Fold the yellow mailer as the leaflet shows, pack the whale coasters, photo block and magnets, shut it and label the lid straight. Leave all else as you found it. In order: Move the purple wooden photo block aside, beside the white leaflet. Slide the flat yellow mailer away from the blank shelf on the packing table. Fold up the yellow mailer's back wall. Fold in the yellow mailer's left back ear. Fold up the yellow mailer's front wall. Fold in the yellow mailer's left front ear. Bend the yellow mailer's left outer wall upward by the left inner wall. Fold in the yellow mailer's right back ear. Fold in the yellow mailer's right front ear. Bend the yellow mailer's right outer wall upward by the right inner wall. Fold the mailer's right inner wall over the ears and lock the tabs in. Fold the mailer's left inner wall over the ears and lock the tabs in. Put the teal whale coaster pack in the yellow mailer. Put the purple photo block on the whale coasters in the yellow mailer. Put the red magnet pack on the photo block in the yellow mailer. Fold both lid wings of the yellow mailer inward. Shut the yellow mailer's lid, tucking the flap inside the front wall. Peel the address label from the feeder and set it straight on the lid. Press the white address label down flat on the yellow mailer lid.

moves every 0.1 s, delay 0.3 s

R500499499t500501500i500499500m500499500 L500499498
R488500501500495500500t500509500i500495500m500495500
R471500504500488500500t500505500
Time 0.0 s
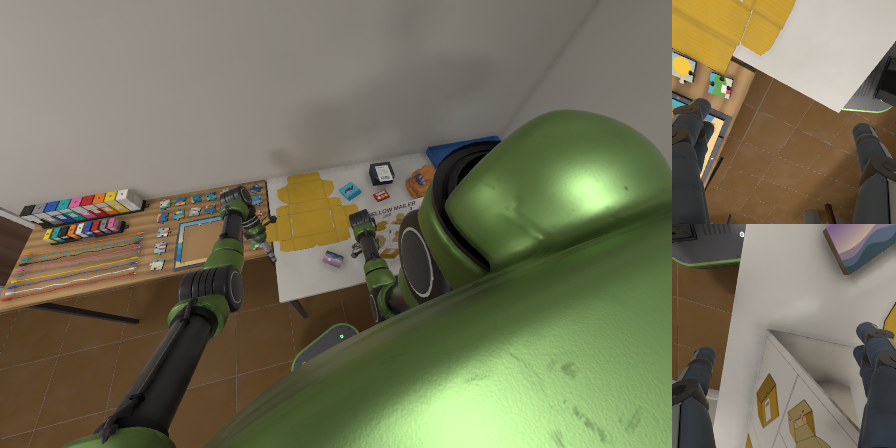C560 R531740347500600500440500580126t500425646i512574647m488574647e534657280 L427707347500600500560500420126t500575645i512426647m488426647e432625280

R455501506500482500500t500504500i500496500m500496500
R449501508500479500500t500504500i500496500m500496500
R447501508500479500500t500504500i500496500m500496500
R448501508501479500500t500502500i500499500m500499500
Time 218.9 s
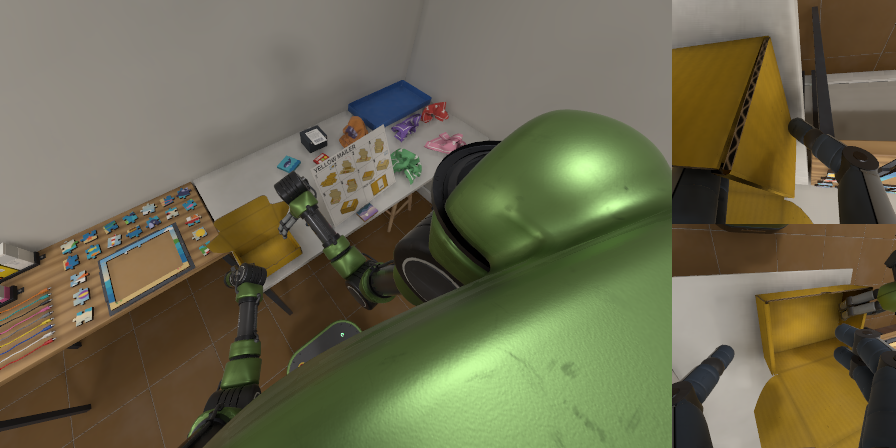C560 R463686356468593482428464440101t500440646i512558647m488559647e521655293 L405726327483585550408504461011t500513644i512482647m488487644e444657223

R546480537506502496500 L508457490496496491500i500499500
R546481537506502496500 L510461482496497492500
R546481537505503496500 L512467470497497493500
R546480537505503496500 L514476455
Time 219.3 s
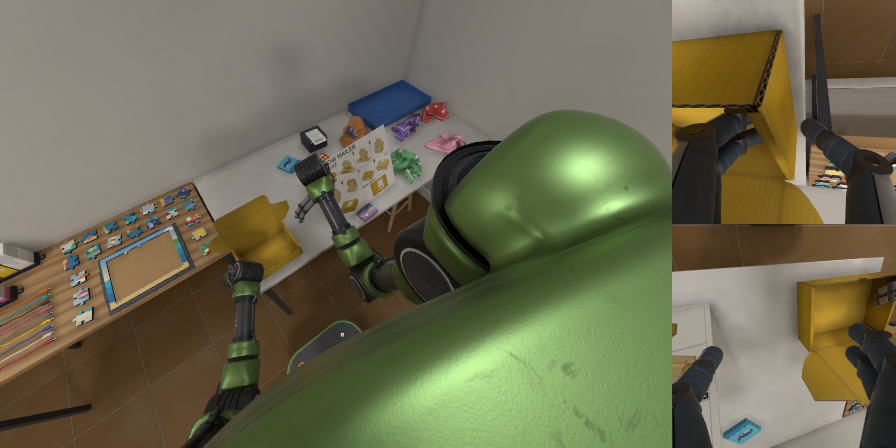C560 R479679370472595489425471440117t500432645i512566646m488566647e523654298 L406719325487587547409508458031t500525645i512477647m488477646e445657222

R546480537506503496500 L516484446499499498500
R545480537506502496500 L517490440
R545480537506502496500 L516492440
R545480537506502497500 L511495456
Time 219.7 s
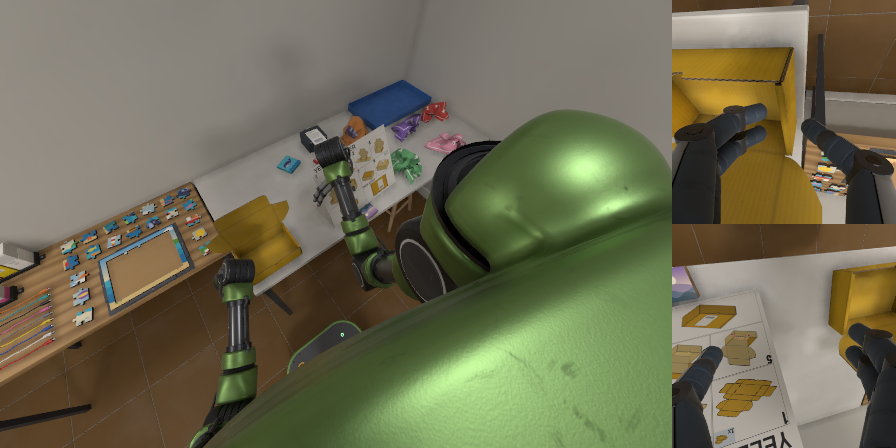C560 R496672384476597496422478441117t500432646i512566646m488566647e524652304 L410706316493590543412515455031t500525645i512476647m488476646e446657214

R546480537506503497500 L506497477
R545480538506503496500
R545481538505503496500
R545481538505502496500
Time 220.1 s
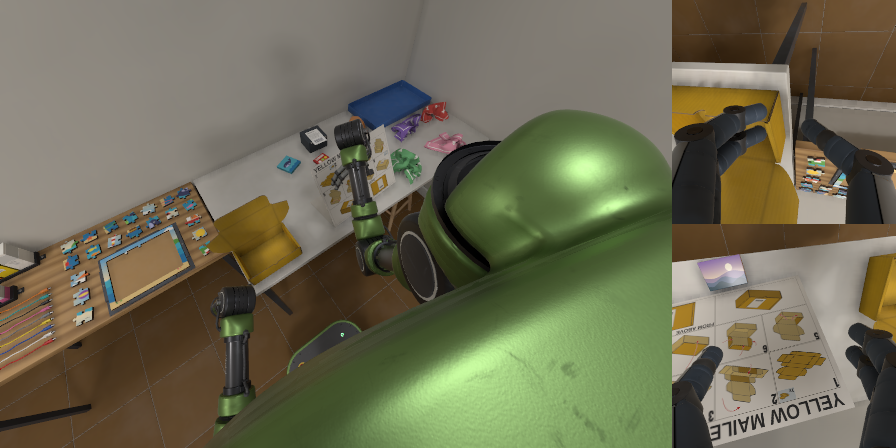C560 R512665399480598503420486442117t500432646i512566646m488566647e526650313 L416703296493590543412515455032t500525645i512476647m488476646e449656195

R546480537506502496500
R546479536506502496500
R545480535506503497500
R533485525504502497500
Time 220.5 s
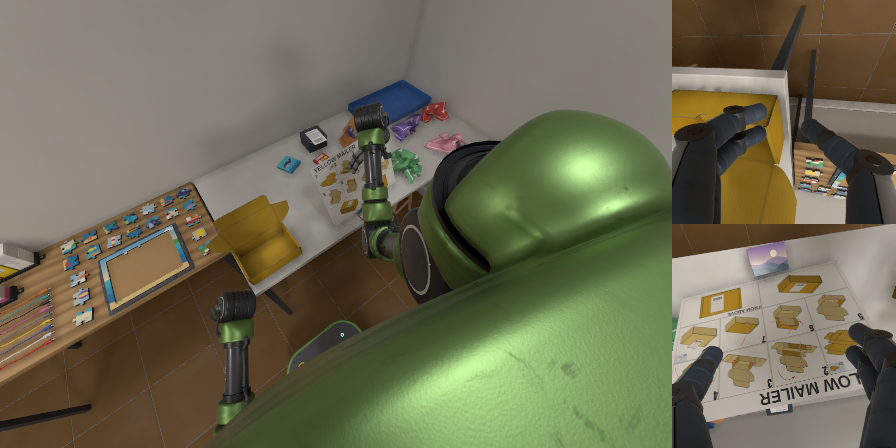C560 R529658413484598510417492444117t500432646i512566646m488566647e530645323 L416703294493590543412515455032t500525645i512476647m488476646e449656193

R517492513
hold
R499498498501500500500 L499500499
hold
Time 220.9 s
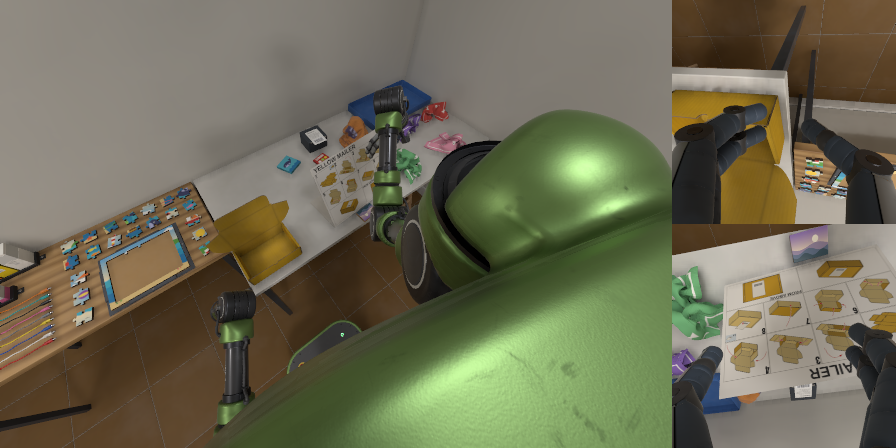C560 R544652426488598516416499446117t500432646i512566646m488566647e535639332 L416703294493590543412515455032t500525645i512476647m488476646e449656193

hold
hold
hold
hold
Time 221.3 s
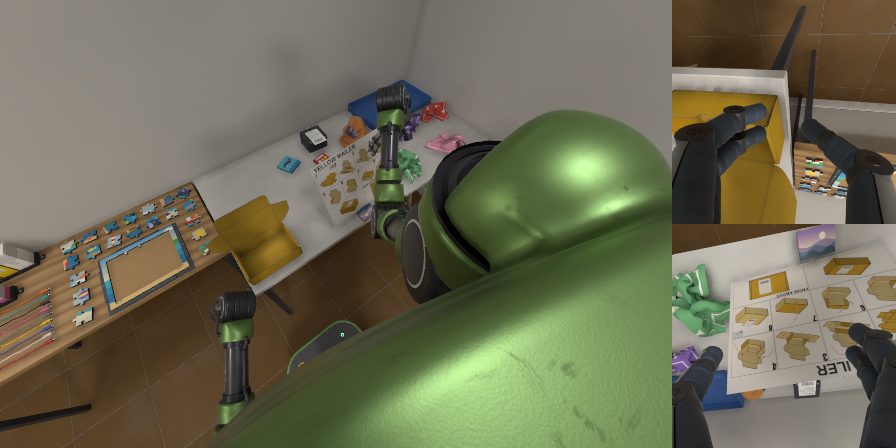C560 R545651427489598517416500446117t500432646i512566646m488566647e536639333 L416703294493590543412515455032t500525645i512476647m488476646e449656193

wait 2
R500497498 L500498498
R500492498e500493500 L500493498e500493501
R500485499e500486500 L500486499e500486501
R500481499e499481500 L500482499e500481501
R500484498e499484500 L500485499e500485501
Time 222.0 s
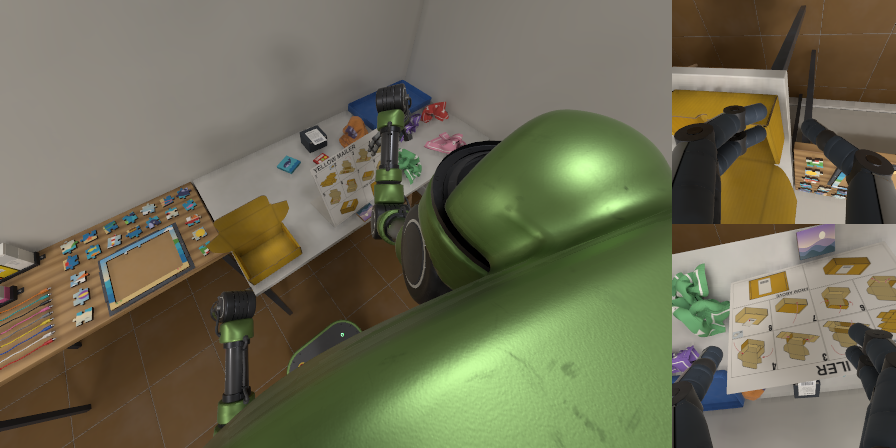C560 R545651427489598517416500446117t500432646i512566646m488566647e536639332 L416703294493590543412515455032t500525645i512476647m488476646e449656193

hold
hold
R499499499
hold
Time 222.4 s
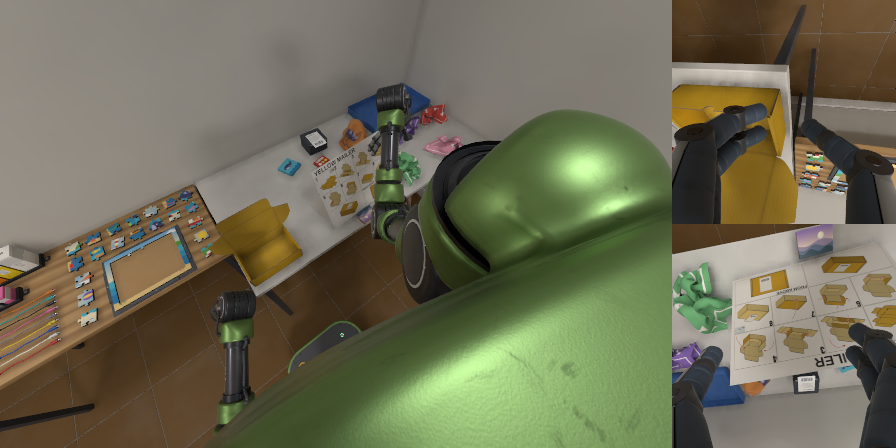C560 R545651427489598517416500446117t500432646i512566646m488566647e536639332 L416703294493590543412515455032t500525645i512476647m488476646e449656193

hold
hold
B501499502
B506494511
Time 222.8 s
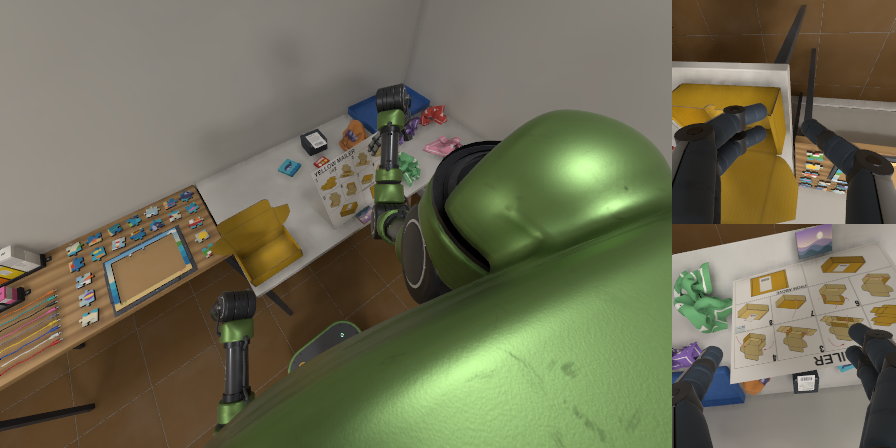C560 R545651427489598517416500446117t500432646i512566646m488566647e536639332 L416703294493590543412515455032t500525645i512476647m488476646e449656193

B515486525
B524479540
B531473552
B537467562
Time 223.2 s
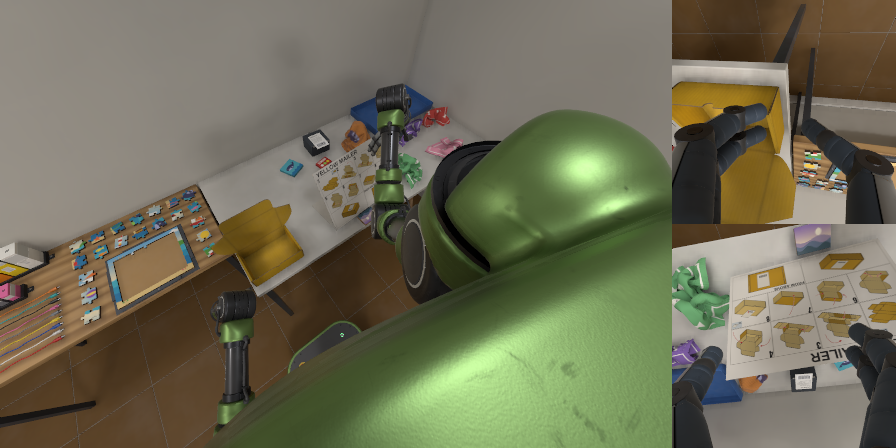C560 R545650428489598518416500446117t500432646i512566646m488566647e536639333 L416703295493590543412515455032t500525645i512476647m488476646e448656195

B542464568
B544463572
B544463573
L498500497 B542464571
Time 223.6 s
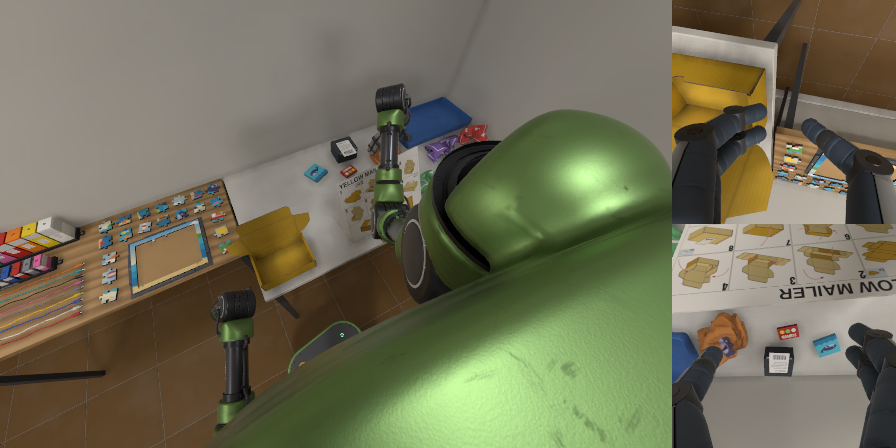C560 R545651427489598517416500446117t500432646i512566646m488566647e538639329 L416703295493590543412515455032t500525645i512476647m488476646e447656192

B539467565
B533472555
B526477544
B518484531
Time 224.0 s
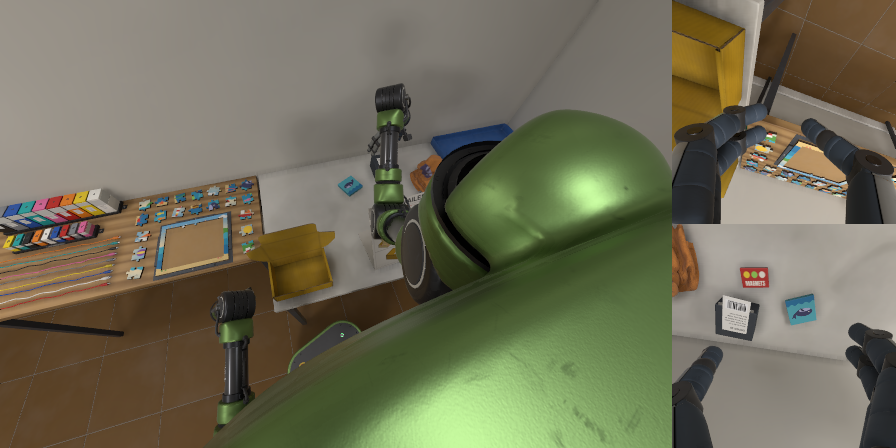C560 R545651427489598517416500446117t500432646i512566646m488566647e537639328 L416703294493590542412515455032t500525645i512476647m488476646e447656191

B509492516
hold
hold
hold
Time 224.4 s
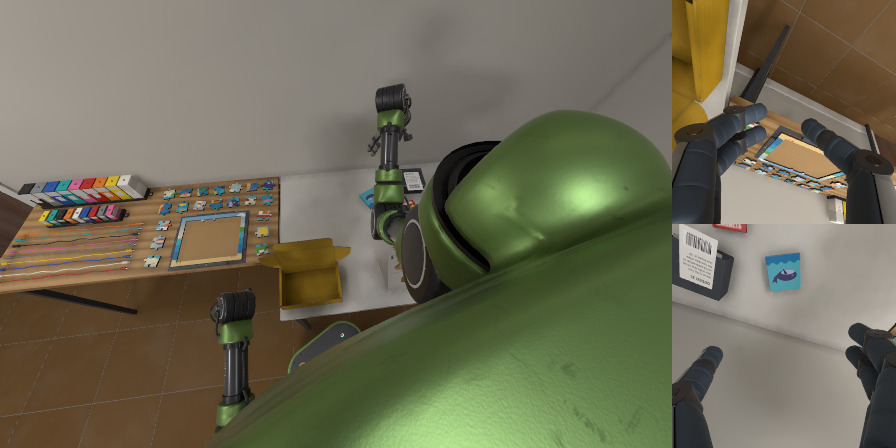C560 R545651426489598517416500446117t500432646i512566646m488566647e536639329 L416703293493590542412515454032t500525645i512476647m488476646e449656190

hold
hold
hold
R500499499
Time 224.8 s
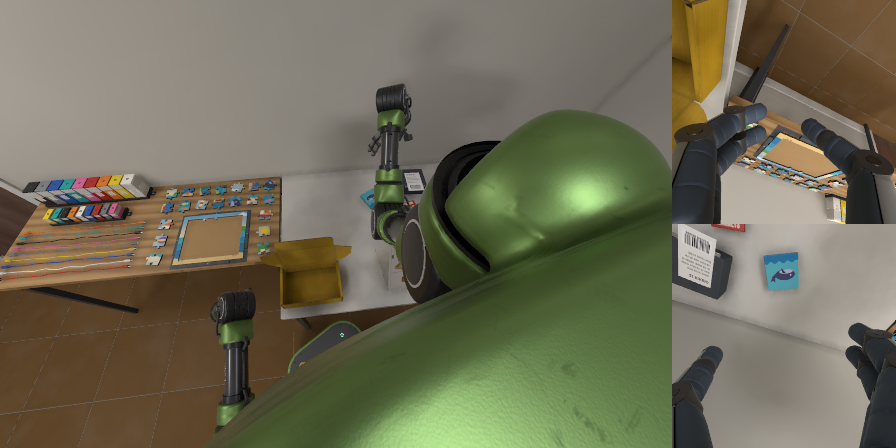C560 R545650427489598518416500446117t500432646i512566646m488566647e536639334 L416703295493590543412515455032t500525645i512476647m488476646e449656194

hold
hold
hold
hold
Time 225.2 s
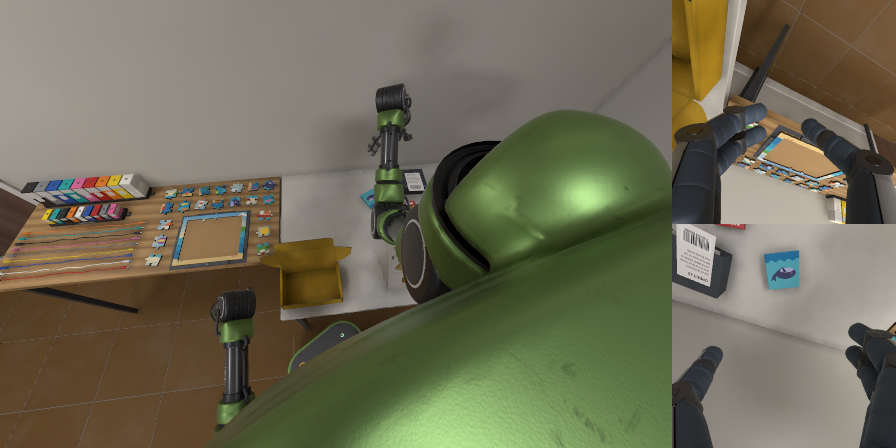C560 R545651427489598517416500446117t500432646i512566646m488566647e536639332 L416703294493590543412515455032t500525645i512476647m488476646e449656193

R500503499
R500520499
R499541498
R499555498
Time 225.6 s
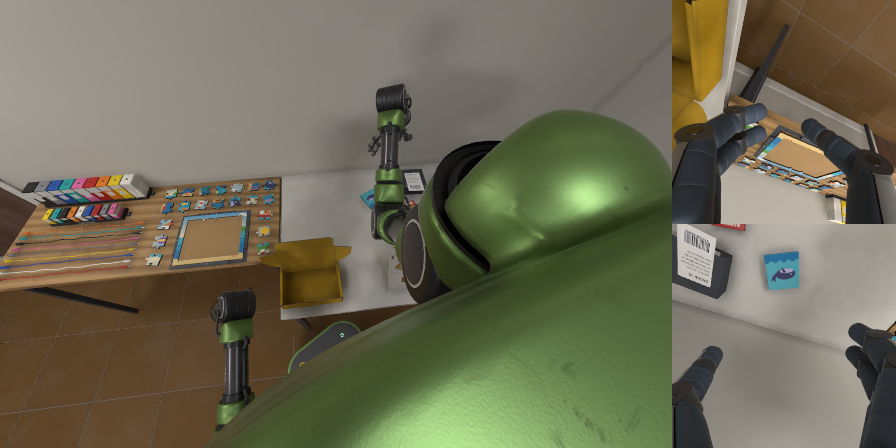C560 R545651427489598517416500446117t500432646i512566646m488566647e536639333 L416703294493590543412515455032t500525645i512476647m488476646e449656193

R499559498
R500559498
R500560498
R499560498
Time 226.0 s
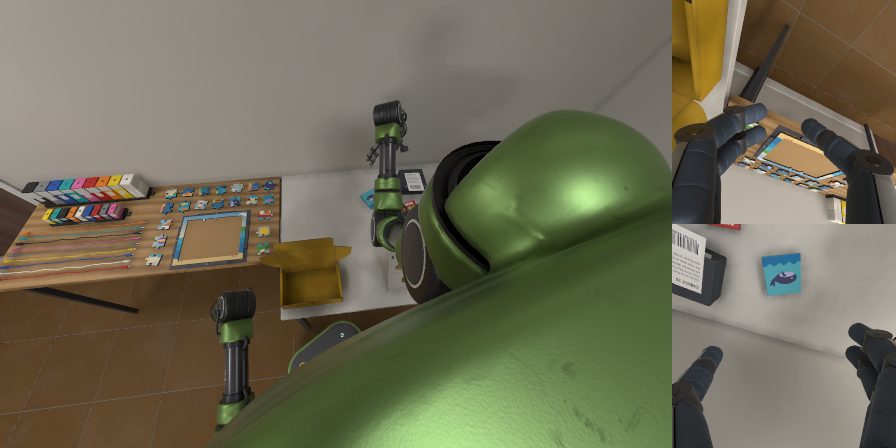C560 R545666427489598517416500446117t500432646i512566646m488566647e536642328 L416703294493590543412515455032t500525645i512476647m488476646e449656193

R499560498
R499559498
R500556497
R500538498
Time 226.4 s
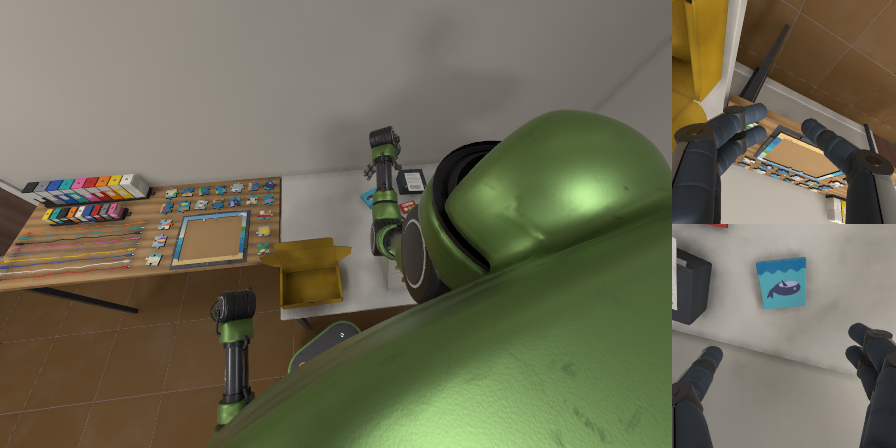C560 R545688427489598517416500446117t500432646i512566646m488566647e535645323 L416703294493590543412515455032t500525645i512476647m488476646e449656193

hold
R500502499
hold
hold
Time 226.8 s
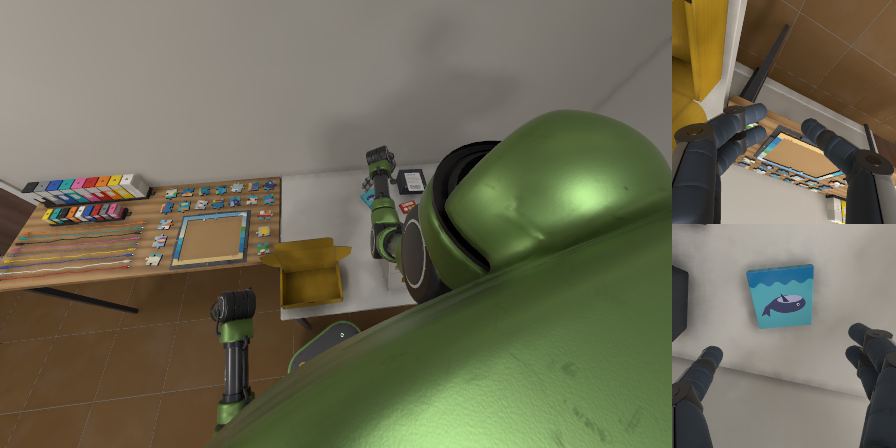C560 R545706427489598517416500446117t500432646i512566646m488566647e535646321 L416703294493590543412515455032t500525645i512476647m488476646e449656193

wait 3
R500498499
hold
hold
R499516498t500501500i500498501
R499533498t500507502i500493502m500495501
R499545497t500501501i500498501m500499500
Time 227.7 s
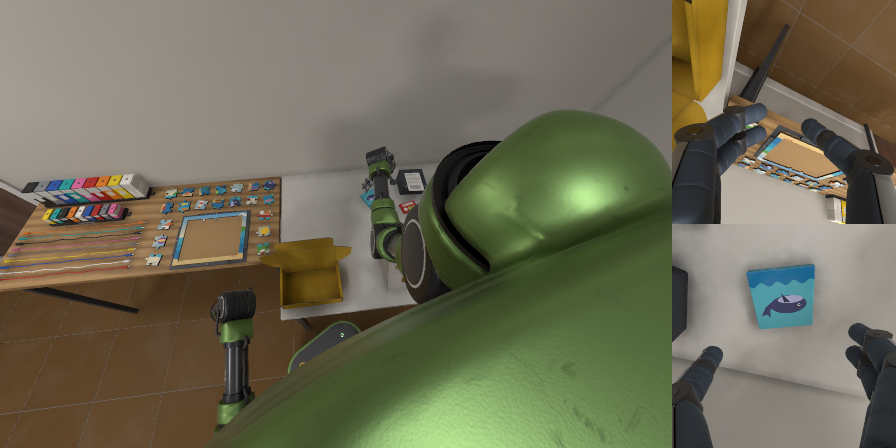C560 R545706427489598517416500446117t500432646i512566646m488566647e535646321 L416703294493590543412515455032t500525645i512476647m488476646e449656193

R500545497t500508501i500493501m500494501
R500543497t500499499i500501499m500499499
R500538497t500503500i500498500m500498500
R500530498t500497499i500503499m500502499
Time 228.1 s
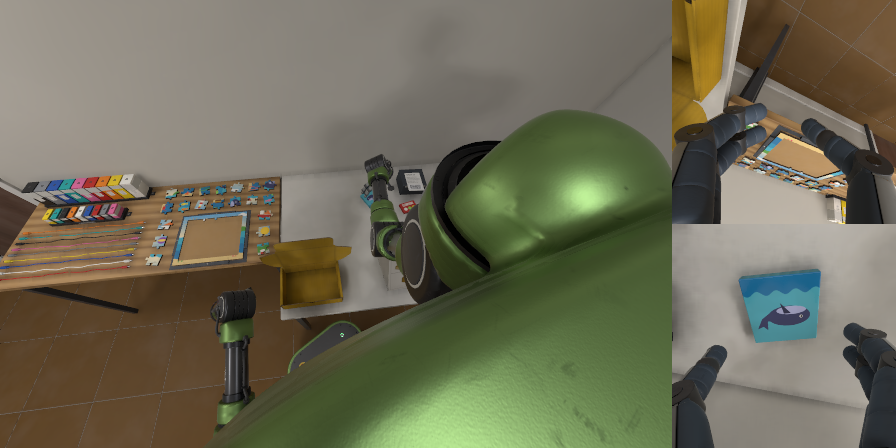C560 R545718426489598517416500446111t500435647i512563648m488564648e535646322 L416703294493590543412515455032t500525645i512476647m488476646e449656193

R499522498t500498499
R500512499
hold
hold
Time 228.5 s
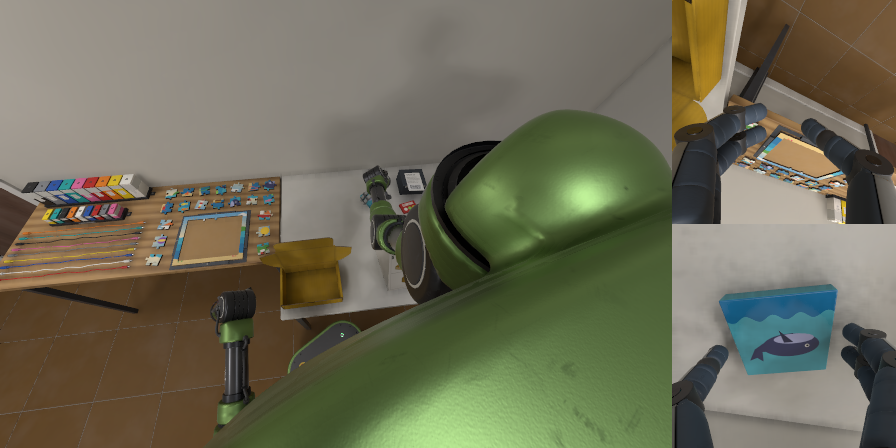C560 R545731426489598517416500446108t500437646i512562647m488563647e535643326 L416703294493590543412515455032t500525645i512476647m488476646e449656193

hold
Rt500504500i500496500m500496500
Ri500495500
Rt500504500m500495500
Rt500504500i500495500m500495500
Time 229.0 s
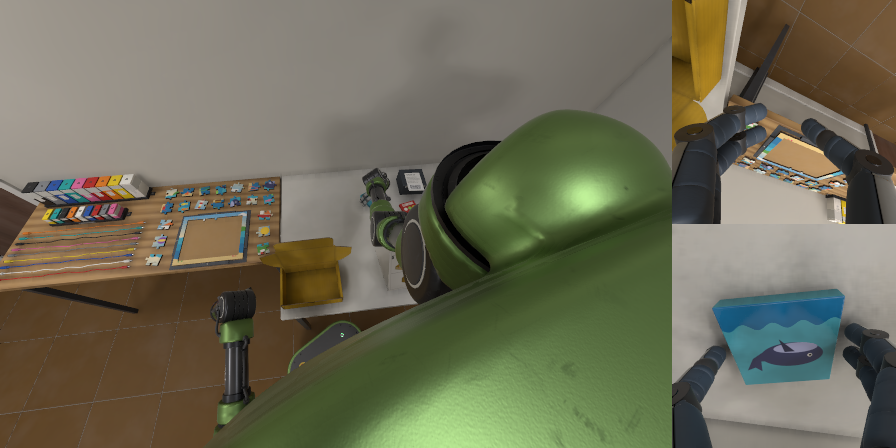C560 R545734426489598517416500446111t500435646i512563647m488564647e535642328 L416703294493590543412515455032t500525645i512476647m488476646e449656193

Rt500504500i500495500m500495500
Rt500504500i500495500m500495500
Rt500504500i500495500m500495500
Rt500504500i500495500m500495500
Rt500499500i500499500m500495500
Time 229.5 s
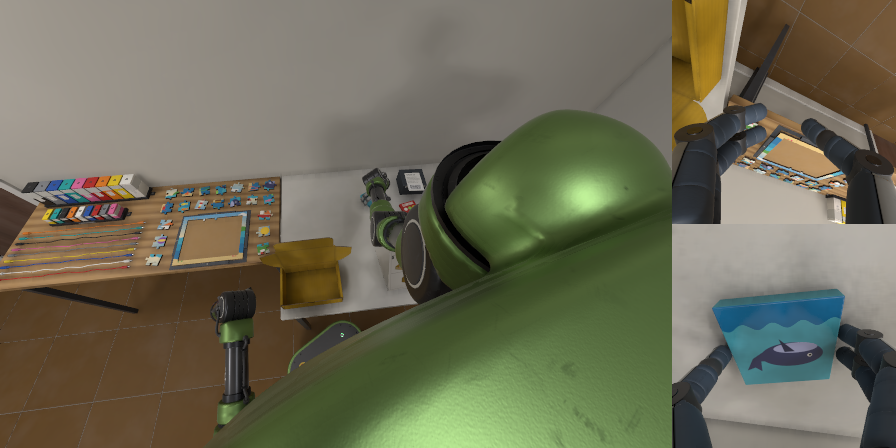C560 R545733426489598517416500446095t500443646i512555647m488556647e535642328 L416703294493590543412515455032t500525645i512476647m488476646e449656193

Rt500502500i500498500m500498500
Rt500508501i500495501m500496501
Rt500513501i500491501m500493501
Rt500513501m500492501
Rt500512500i500490500m500491500
hold
Rm500490500
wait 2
R499484499
R498469499
R491457496
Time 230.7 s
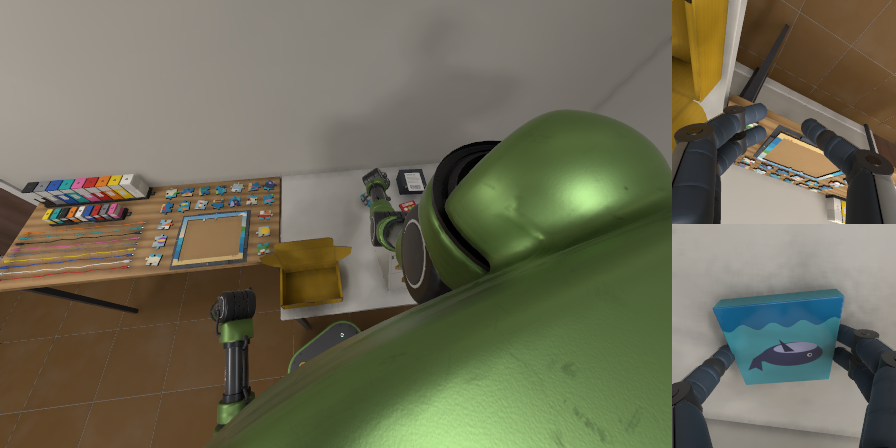C560 R545734426489598517416500446089t500446645i512552647m488552647e535642328 L416703294493590543412515455032t500525645i512476647m488476646e449656193

R483454493
R470456489500499500500
R460459487500498500500
R454462486500498500500
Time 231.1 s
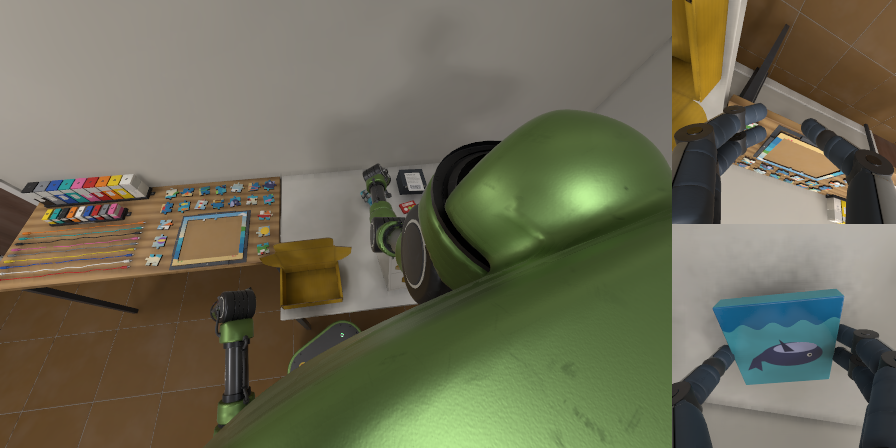C560 R544725426489598517416500446089t500446645i512552647m488552647e535645324 L416703294493590543412515455032t500525645i512476647m488476646e449656193

R452462486500498500500
R452462485
R452462485500498500500
R452462485
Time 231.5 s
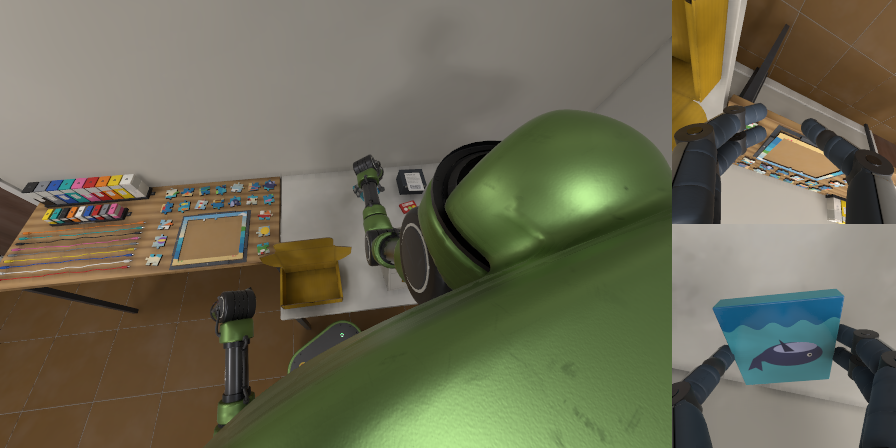C560 R531710422489598518417500445089t500446645i512552647m488552647e531648317 L416703294493590543412515455032t500525645i512476647m488476646e449656193

R452463485499498501500
R452463485499498501500
R452462485500498501500
R452462485500498500500
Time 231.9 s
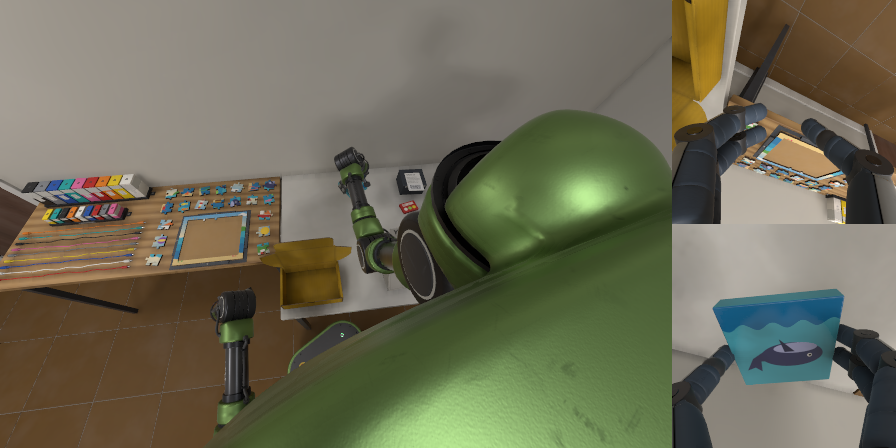C560 R514697417489598518418501443089t500446645i512552647m488552647e526650313 L416703294493590543412515455032t500525645i512476647m488476646e449656193

R452462485500498500500
R452462485500498500500
R453463485500498500500
R453462485500498500500
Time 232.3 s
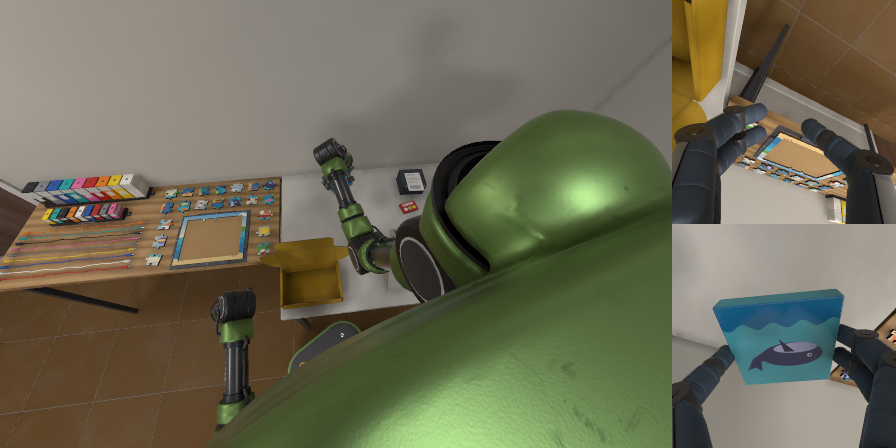C560 R497684412488598517419500441089t500446645i512552647m488552647e520649313 L416703294493590543412515455032t500525645i512476647m488476646e449656193

R455465486499498501500
R469474490
hold
hold
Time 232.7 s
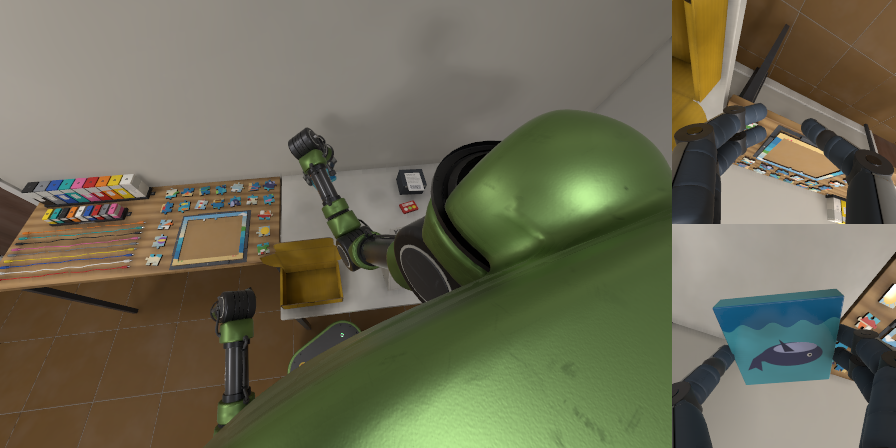C560 R480671407488598517420501439089t500446645i512552647m488552647e513646316 L416703294493590543412515455032t500525645i512476647m488476646e449656193

R501499499
hold
hold
hold
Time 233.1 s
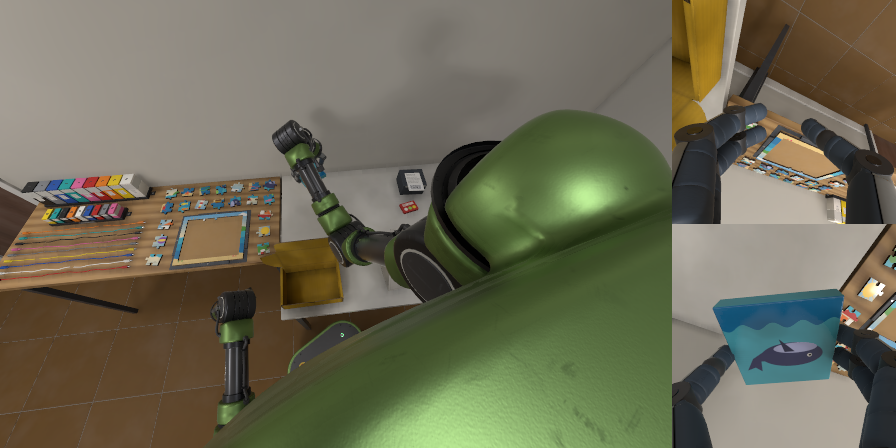C560 R472665404487598516421500439089t500446645i512552647m488552647e509644318 L417703294493590543412515455032t500525645i512476647m488476646e449656193

hold
R501500499
hold
hold
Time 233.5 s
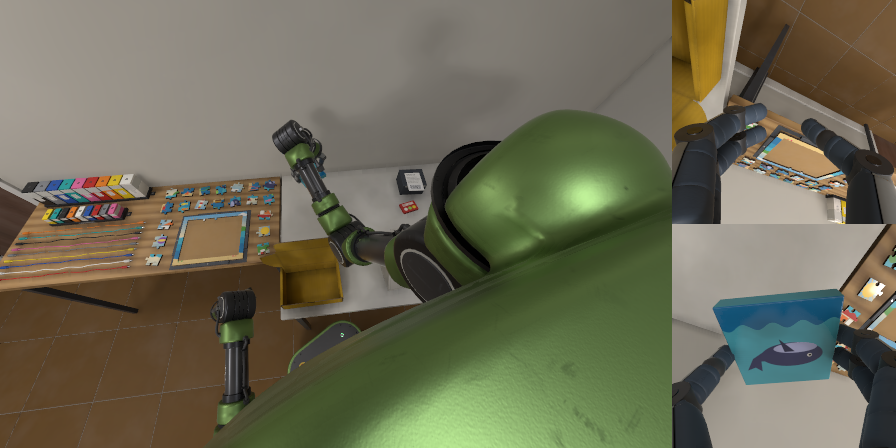C560 R472665404487598516421500439089t500446645i512552647m488552647e508644318 L416703294493590543412515455032t500525645i512476647m488476646e449656193

hold
hold
B497505494
B492515483
B486526470
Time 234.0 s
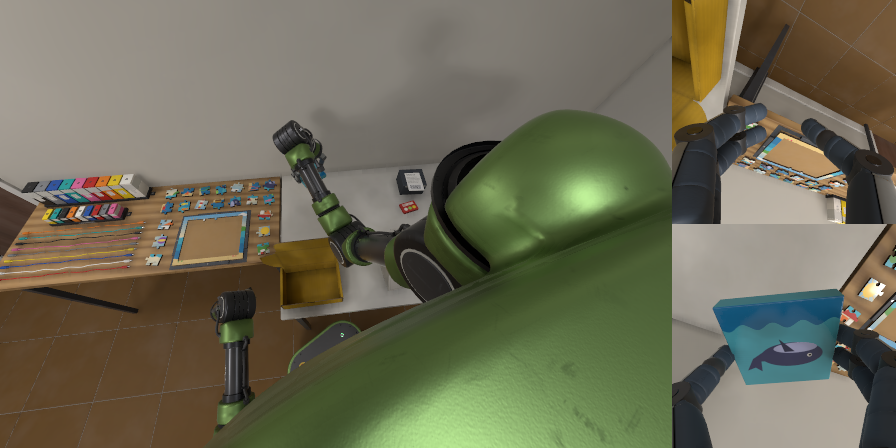C560 R472665404487598516421500439089t500446645i512552647m488552647e508644318 L416703294493590543412515455032t500525645i512476647m488476646e449656193

B480535459
B476544450
B473551443
B471555437
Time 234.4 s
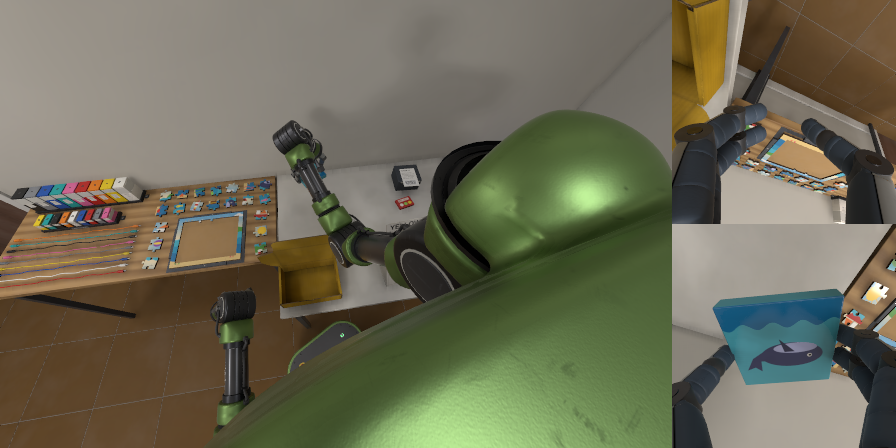C560 R471666403487598515421499439089t500446645i512552647m488552647e508644315 L416703293493590542412514454032t500525645i512476647m488476646e448656190

B470557434
B471558434
B472556436
B473552440
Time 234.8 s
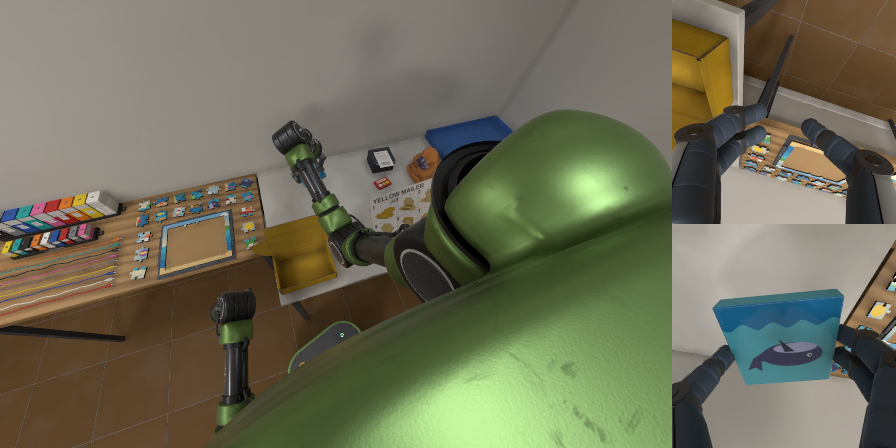C560 R471665404487598516421500438089t500446645i512552647m488552647e508644318 L416703294493590543412515455032t500525645i512476647m488476646e449656193

B475546447
B479538455
B484529465
B489519477
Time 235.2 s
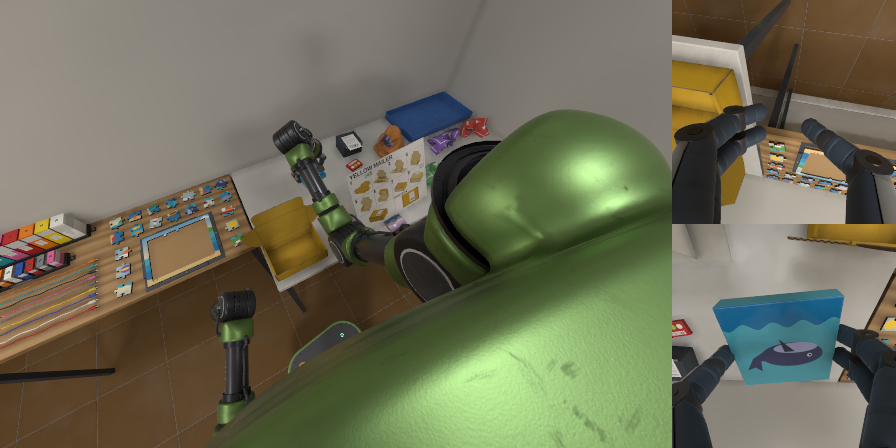C560 R472665405487598516421500438089t500446645i512552647m488552647e509644318 L416703295493590543412515455032t500525645i512476647m488476646e449656194

B495509490
hold
hold
hold
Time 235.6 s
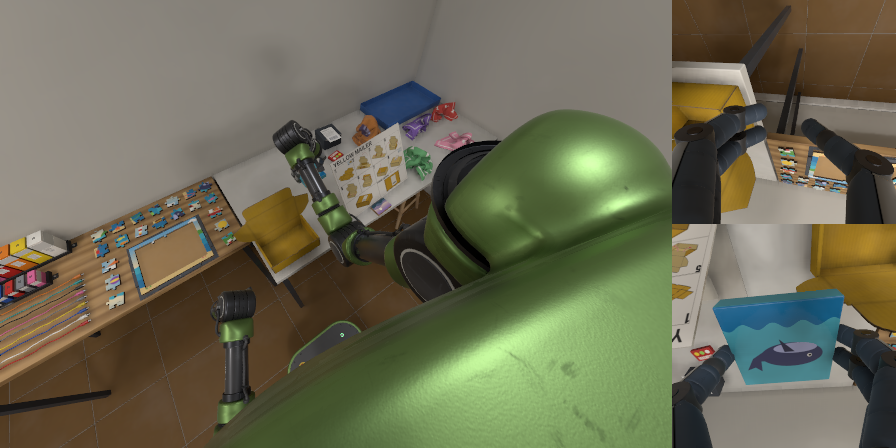C560 R472665405487598516421500438089t500446645i512552647m488552647e509644320 L417703295493590543412515455032t500525645i512476647m488476646e449656195

hold
hold
hold
hold
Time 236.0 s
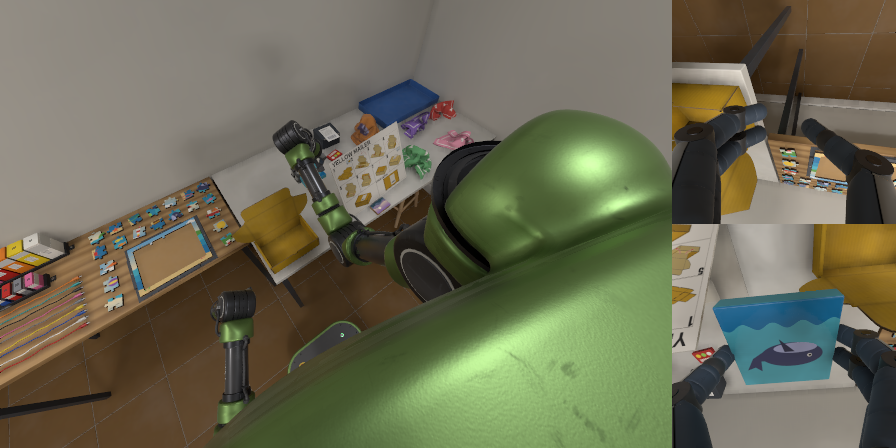C560 R472665404487598516421499439089t500446645i512552647m488552647e508644317 L416703294493590542412515455032t500525645i512476647m488476646e449656192

R500499500
hold
hold
hold
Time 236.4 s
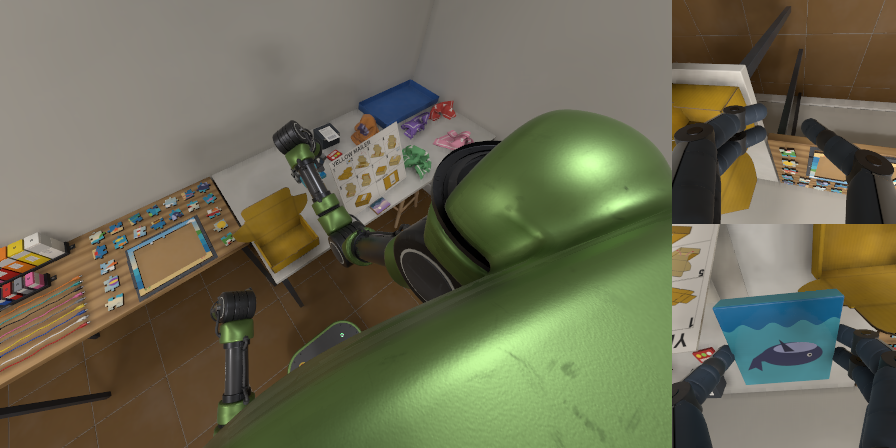C560 R472665405487598516421500439089t500446645i512552647m488552647e509644318 L417703294493590543412515455032t500525645i512476647m488476646e449656194

R499497477
R497496456
R495496440
R494497438
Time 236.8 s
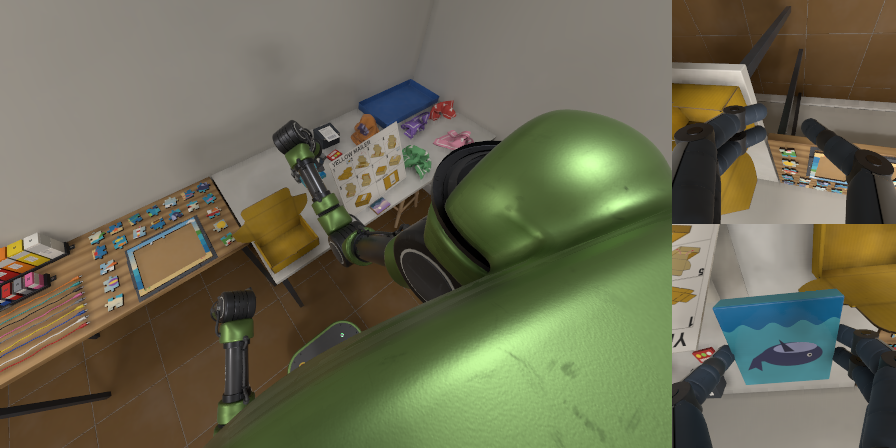C560 R472665404487598516421500439089t500446645i512552647m488552647e508644317 L416703294493590543412515455032t500525645i512476647m488476646e449656193

R492502438
R489508440
R484516444
R480522448
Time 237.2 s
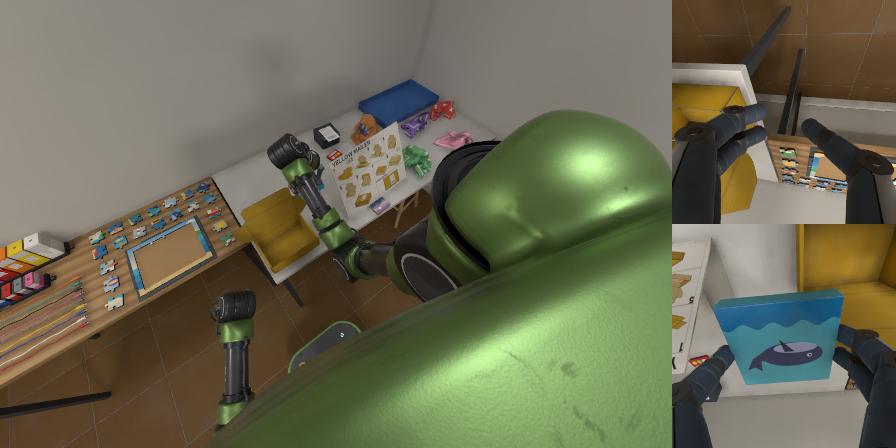C560 R470664387487598517421500439089t500446645i512552647m488552647e511649307 L416703294493590543412515455032t500525645i512476647m488476646e449656193

R476530455
R474537463500501500500
R472543474
R471546485
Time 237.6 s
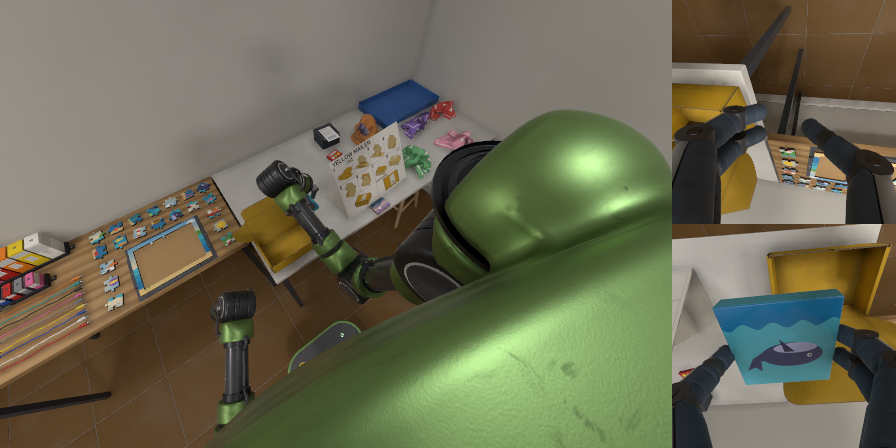C560 R465669367487598517421500439089t500446645i512552647m488552647e515653295 L416703295493590543412515455032t500525645i512476647m488476646e449656193

R471547497
R472547505
R476547509
R480547509
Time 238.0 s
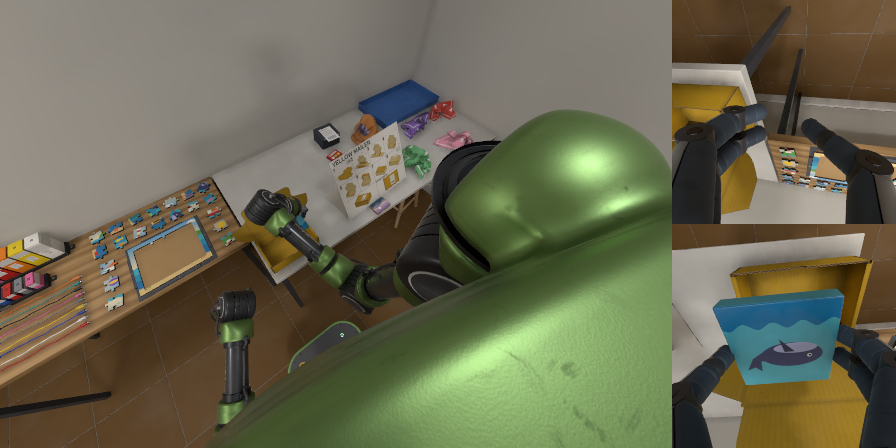C560 R455684357488598517420501439089t500446645i512552647m488552647e516654290 L416703295493590543412515455032t500525645i512476647m488476646e449656194

R488548506
R494547503
R499546501
R501544500
